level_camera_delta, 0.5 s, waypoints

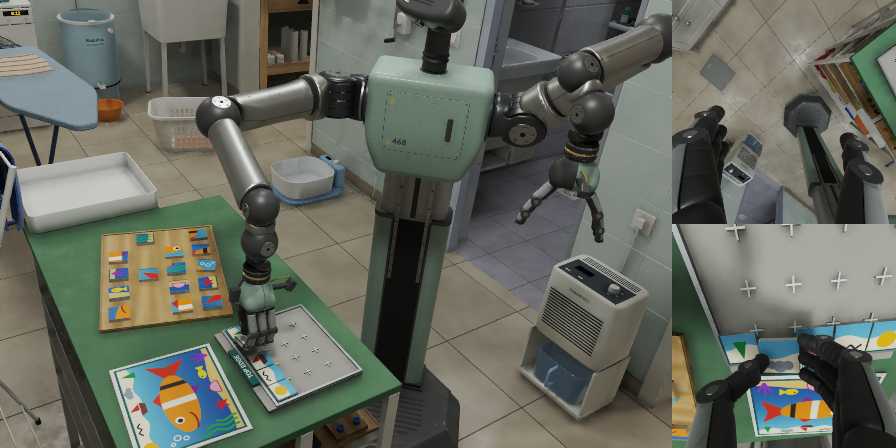R -120 944 1094, -6 99 -9, 55 -4 -84, 33, tips 0 -26 145, 23 24 146, 0 24 147, -23 24 147. L 493 621 1106, 0 100 0, -98 0 20, 126, tips 0 76 145, 23 -74 147, 0 -74 147, -23 -74 147. Base. Camera 1003, 4 51 86, 100 -7 0

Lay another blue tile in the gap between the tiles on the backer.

R500507501500501500485t500514496i500494498m500493498r500494499 L500500500 B500500500
